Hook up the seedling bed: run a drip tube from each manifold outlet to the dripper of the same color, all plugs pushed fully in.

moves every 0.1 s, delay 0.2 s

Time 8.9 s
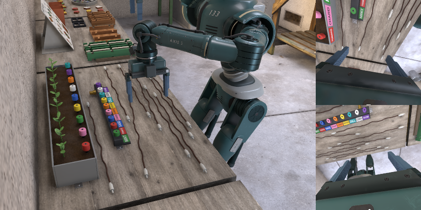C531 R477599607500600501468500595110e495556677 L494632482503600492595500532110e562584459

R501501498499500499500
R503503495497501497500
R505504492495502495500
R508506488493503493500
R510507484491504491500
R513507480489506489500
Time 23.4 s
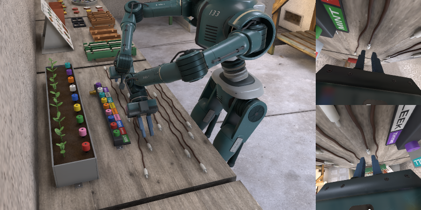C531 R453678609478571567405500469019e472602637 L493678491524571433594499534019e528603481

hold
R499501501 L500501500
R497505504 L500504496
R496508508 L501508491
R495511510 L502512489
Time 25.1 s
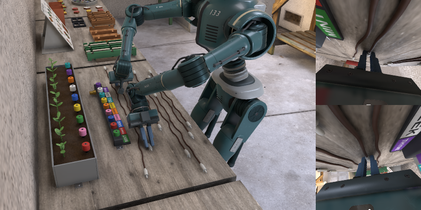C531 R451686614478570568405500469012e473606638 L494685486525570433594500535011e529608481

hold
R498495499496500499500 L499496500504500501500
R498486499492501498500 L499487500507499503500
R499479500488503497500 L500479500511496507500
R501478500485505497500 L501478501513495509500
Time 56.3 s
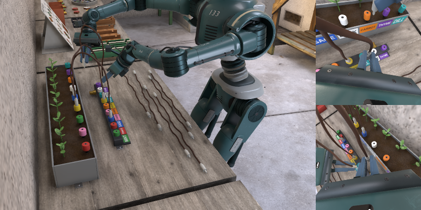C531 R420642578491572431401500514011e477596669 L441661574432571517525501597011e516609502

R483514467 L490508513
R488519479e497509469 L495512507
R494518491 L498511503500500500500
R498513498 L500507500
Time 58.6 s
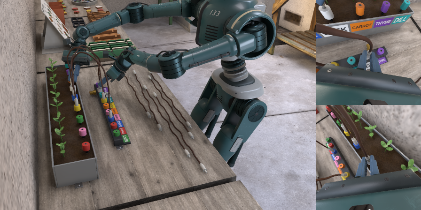C531 R410654557488570429401499516011e473605643 L435670583430570514519500598011e514617514

R500524501 L501523500e501506505
R500527501504500498500 L501526500
R499529501 L501524500500500494500
L501525500
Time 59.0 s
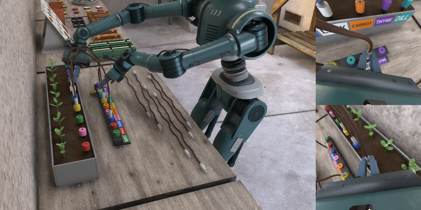C531 R410656557488570430401499516011e473606642 L435672583429570513519501598011e514617515

R499524501 L501523500499500494500
R500517501503500498500 L501516500499500495500
R499509501502500499500 L501508500500500497500
R499504500 L500504500
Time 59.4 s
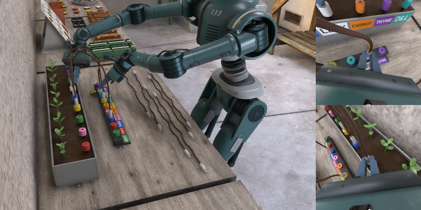C531 R410656557488570430401499516011e473607642 L435672583429570514519500598011e514617515

R499501500501500499500 L500500500500500498500
R499500500
hold
hold
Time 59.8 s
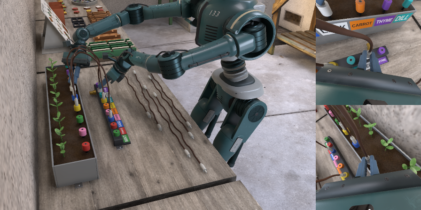C531 R410656557489570430401500516011e473606643 L435672583430571514519500598011e514617514

R500500500500500500510 L501500500500500500510
R500500500500500500508 L501500500500500500508
hold
hold
L499500500
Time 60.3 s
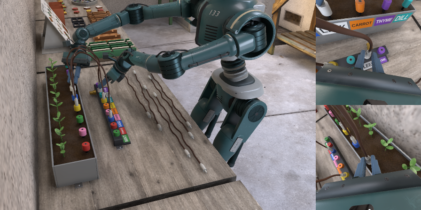C531 R410656557489570430401500516019e473606643 L435672583431571514519500598021e514617514

hold
L500500500
hold
hold
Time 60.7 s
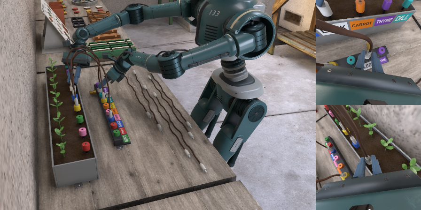C531 R410656557489571430401500516019e473606643 L435672583431571514519500598019e514617514

R501492511 L505498499
R502482522e500486524 L511495498
R502469530 L517491496498502498500
R503461531501499500500 L520490496496503495500
R502457531506498500500 L521490495493505492500
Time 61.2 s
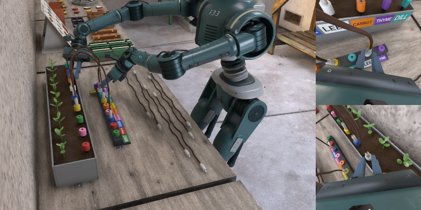C531 R410651563488571430401500516019e473603648 L438670582431571514520500598019e514616512

R501456529511497501500 L521490495491507489500e496479497
R501455528514496501500e503464503 L521490495490508488500e495475499
R502456529516496501500e504463499 L521490495489508488500e496479501
R508458530517496502500e506466502 L522489495489508487500
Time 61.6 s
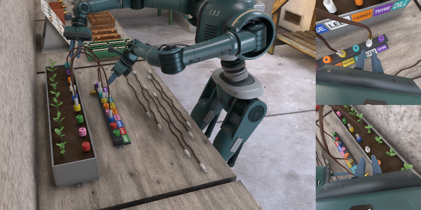C531 R411634575489576436401498514019e474592658 L446666580440579511527507596019e514610509

R518462530517496502500e509470509 L522489495489508487500
R531471529517496501500e513471517 L522490494489508487500
R541482527517496501500 L522491493489508487500
R546493525518496501500 L522493491489508487500
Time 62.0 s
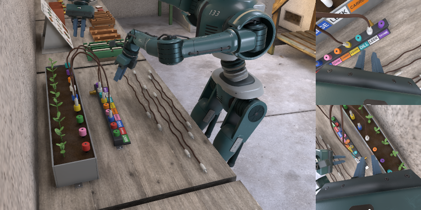C531 R417614589490590458400492506019e477577660 L457661578459591503542517589019e512601509

R548502524518496501500 L522496490489508487500
R543511529517495501500 L521498488489508487500
R535519535517495501500e512497521 L520499487489508488500
R524527539517496500500e510500518 L519502486489508488500
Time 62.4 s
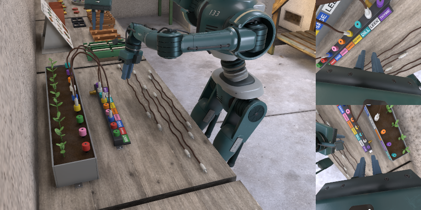C531 R436612600490598482401489498019e483569670 L467658574477597491556521580019e512596511

R514531541517496500500 L518504484489508487500
R507533542517496501500 L516506483489508487500
R504535543518496501500 L515508483489508487500
R503535543518495501500 L515510483489508487500
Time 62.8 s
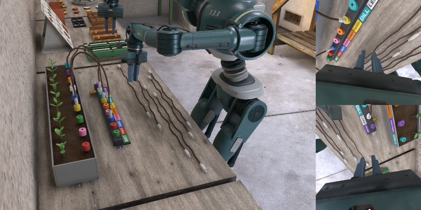C531 R445624618489599506401489489019e488570678 L475659567493597477570521568019e511595513

R502534542517495501500e503509509 L514511482489508487500
R502533542517496501500e503509509 L512511482489508488500
R503534542517496501500e502511508 L512511482488508488500e497502510
R503534542517496502500e502511507 L512511483488508487500e498497514
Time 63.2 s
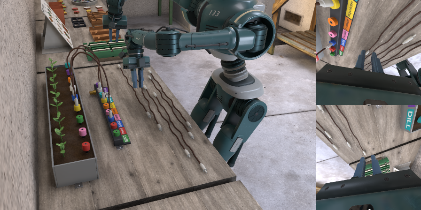C531 R447639636485594531403492479019e489574684 L481664560508592461581516556019e511597515

R502534541517496502500e501516507 L512511484489508487500e498498514
R503537538517496501500e498523505 L511513484489508488500e498505512
R502540533516496501500e495526501 L510514484490507488500e498511511
R501545525514496501500e492529496 L510516486491506490500
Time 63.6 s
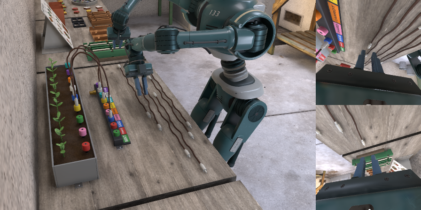C531 R448654655481583553404496472019e490580687 L486669552519581445590508543019e510597521

R501547516511497501500e491532493 L508516489493505492500
R501541508 L505515494
R500530502 L502513497499501499500
R500515499500500501500 L500507499
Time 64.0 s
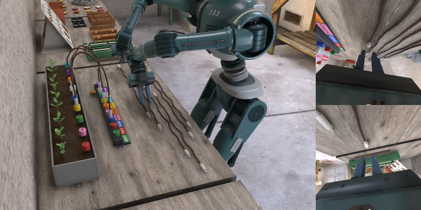C531 R449673664477571567406501467019e487593686 L490676547525571434594500535019e509602525

hold
R500500500
hold
R500501501 L500501499
R498504505e504506505 L502503493
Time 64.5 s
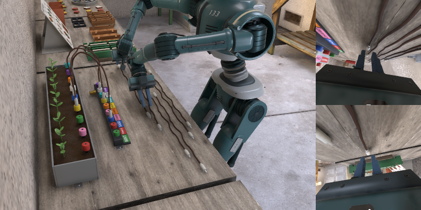C531 R449679665476571567406500467019e485597684 L490678546524571434594500534019e510604525

R496508509e506510508 L503506487500501500500
R496510510 L503508487
R497509508 L502508491
R499506504 L501508495
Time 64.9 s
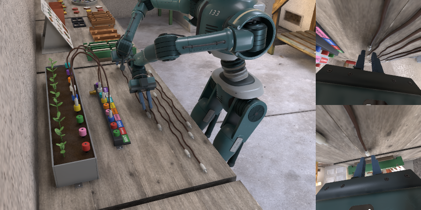C531 R447681667476571567406500467019e487599685 L491680543524571433594500534019e510604523

R500504501 L500508498
R500504499 L500505500
R500504499
R500504500 L499500500
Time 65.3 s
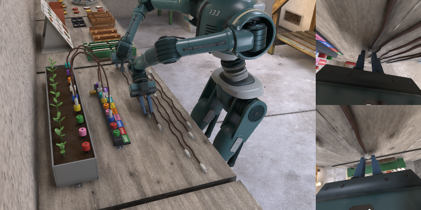C531 R447684669476571567406500467019e487601686 L491683541524571433594500534019e510606521

R500504501 L499501500
R500504500 L500504500
R500504500 L500507500
R500504500 L500507500
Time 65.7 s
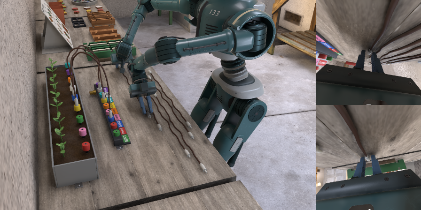C531 R447686669476571567406500467019e487602685 L491684541524571433594500534019e510606522

R500505500 L500506500
hold
hold
R500505500499500499481 L500505500501500500481
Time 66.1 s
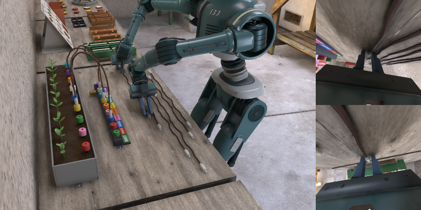C531 R447686669476570567406500467019e486602684 L491685541524570433594500534019e510608522

hold
hold
hold
hold
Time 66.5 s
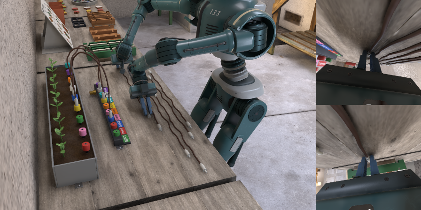C531 R447686669476570567406500467011e486602684 L491685541524570433594500534011e510608523

hold
R500496501496500498500 L498496499503499502500
R499488501492501497500 L498487499507498504500
R498479500487504497500 L498479499511497506500
R499478498484505497500 L498478499514495509500
R498480498483505497500 L497481499514494511500e508477466
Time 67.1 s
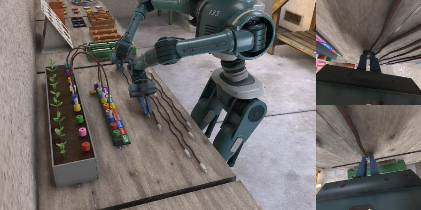C531 R447684669478574563405500467011e488600688 L491683541523574437594501535011e511605519

R496484498482505497500 L496484500514494511500
R496487497482505498500 L495487501514494512500
R496489496483505498500 L494489500513494513500
R495492496483504499500 L493491500513494513500
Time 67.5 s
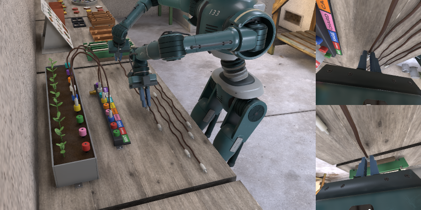C531 R446675668486589544403497475011e496596697 L490674541514588455590507543011e514596504

R494494495483504499500 L492495500512494513500
R494496494483504499500 L491497501512494513500
R494497492483503500500 L491499501512494513500
R494496488483503500500 L490500502512493514500
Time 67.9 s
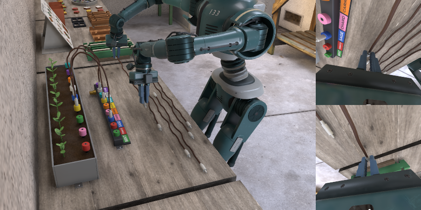C531 R444671666490598520402494483011e502596702 L487670541499597474583516553011e520593492

R494493484483503499500 L488500502511493514500
R494490481483503499500 L486499503511493513500
R494487477483503500500 L484498503512492514500e512504485
R494484475483502500500 L484498501512492514500
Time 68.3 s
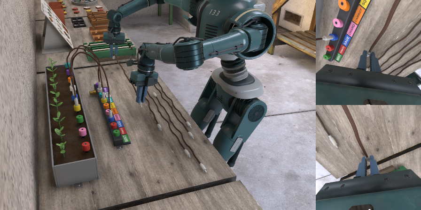C531 R441669661492600495401491490011e505596704 L482670542480597490574522564011e526595483

R493480473483502499500e499497499 L484497500511492513500
R494477471484502499500e496495496 L484496501511491512500
R495474467484503499500e495496496 L483496502512490512500
R496471463485503498500 L483496501512490512500
